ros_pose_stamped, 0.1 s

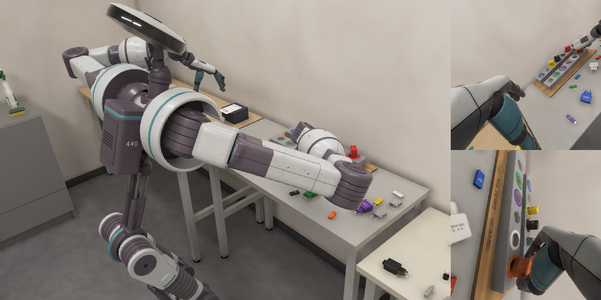R 773 -176 93, 49 -52 -70, 72 70 -2, 27, tips 21 24 153, 22 87 155, 9 56 79. L 535 397 326, 0 0 -100, -97 26 0, 119, tips 22 14 152, 30 -130 154, 6 -130 154. Base. Camera -432 -1093 1008, 49 72 -50, 79 -61 -9
right_pose: {position: {x: 0.7730, y: -0.1764, z: 0.0935}, orientation: {x: 0.356, y: 0.851, z: -0.158, w: 0.352}}
right_gripper: {position: 0.0267}
right_thumb: {thumb_x: 0.0213, thumb_y: 0.0244, thumb_z: 0.1532}
right_index: {index_x: 0.0223, index_y: 0.0875, index_z: 0.1549}
right_middle: {middle_x: 0.0087, middle_y: 0.0556, middle_z: 0.0788}
left_pose: {position: {x: 0.5347, y: 0.3972, z: 0.3256}, orientation: {x: -0.609, y: 0.793, z: 0.001, w: 0.001}}
left_gripper: {position: 0.1190}
left_thumb: {thumb_x: 0.0215, thumb_y: 0.0136, thumb_z: 0.1519}
left_index: {index_x: 0.0299, index_y: -0.1296, index_z: 0.1536}
left_middle: {middle_x: 0.0058, middle_y: -0.1301, middle_z: 0.1545}
base: {forward: 0.0000, left: 0.0000, turn_left: 0.000}

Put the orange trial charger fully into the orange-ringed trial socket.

right_pose: {position: {x: 0.7730, y: -0.1785, z: 0.1054}, orientation: {x: 0.353, y: 0.854, z: -0.154, w: 0.349}}
right_gripper: {position: 0.0345}
right_thumb: {thumb_x: 0.0213, thumb_y: 0.0184, thumb_z: 0.1532}
right_index: {index_x: 0.0213, index_y: 0.0955, index_z: 0.1549}
right_middle: {middle_x: 0.0087, middle_y: 0.0546, middle_z: 0.0848}
left_pose: {position: {x: 0.5349, y: 0.3972, z: 0.3251}, orientation: {x: -0.609, y: 0.793, z: 0.001, w: 0.001}}
